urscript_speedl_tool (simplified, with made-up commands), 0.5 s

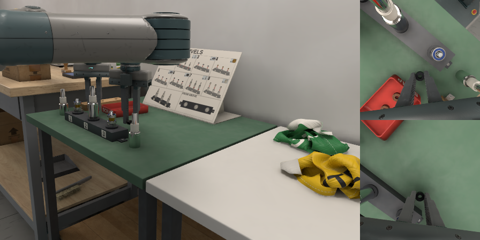R -153 282 954, 0 100 0, 97 0 -22, 23. L -318 282 1113, 0 100 0, -100 0 -5, 23. Base. Camera 323, 1 28 96, 100 -4 0

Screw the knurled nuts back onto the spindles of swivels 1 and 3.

right: speedl(in_tool([-0.080, -0.077, -0.115, 0.00, -0.01, -0.61]), a=5)
right: rq_move(255)
left: speedl(in_tool([0.067, 0.087, -0.117, 0.00, 0.00, -0.31]), a=5)
left: rq_move(254)
set_base([0.000, 0.000, 0.000])
